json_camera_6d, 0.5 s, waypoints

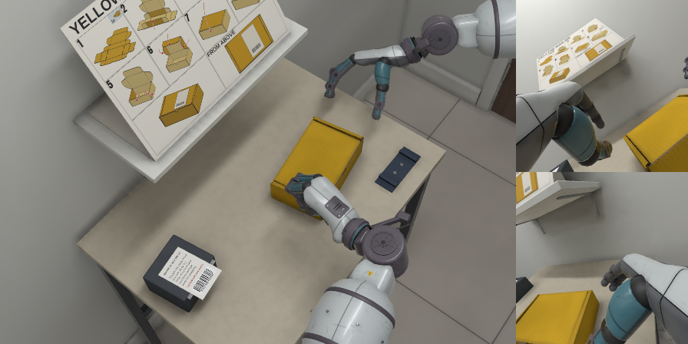R 229 -173 1548, -40 89 22, -83 -45 34, 108, tips 21 -11 152, 30 117 155, 6 118 154. L 89 53 1375, -46 1 89, 57 77 28, 14, tips 21 -34 153, 23 -82 154, 9 -54 93. Base. Camera 1338, -5 -53 -85
{"right": {"position": [0.229, -0.173, 1.548], "rotation": [-0.401, 0.051, -0.915, -0.826, -0.452, 0.336], "gripper": 0.108, "thumb": [0.021, -0.011, 0.152], "index": [0.030, 0.117, 0.155], "middle": [0.006, 0.118, 0.154]}, "left": {"position": [0.089, 0.053, 1.375], "rotation": [0.684, -0.632, 0.364, 0.566, 0.775, 0.281], "gripper": 0.014, "thumb": [0.021, -0.034, 0.153], "index": [0.023, -0.082, 0.154], "middle": [0.009, -0.054, 0.093]}, "base": [0.000, 0.000, 0.000]}

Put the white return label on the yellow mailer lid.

{"right": {"position": [0.229, -0.173, 1.548], "rotation": [-0.400, 0.052, -0.915, -0.826, -0.452, 0.336], "gripper": 0.091, "thumb": [0.021, 0.003, 0.153], "index": [0.030, 0.113, 0.155], "middle": [0.006, 0.114, 0.154]}, "left": {"position": [0.021, 0.149, 1.334], "rotation": [0.755, -0.571, 0.323, 0.450, 0.808, 0.380], "gripper": 0.015, "thumb": [0.022, -0.033, 0.153], "index": [0.023, -0.084, 0.154], "middle": [0.009, -0.054, 0.093]}, "base": [0.000, 0.000, 0.000]}
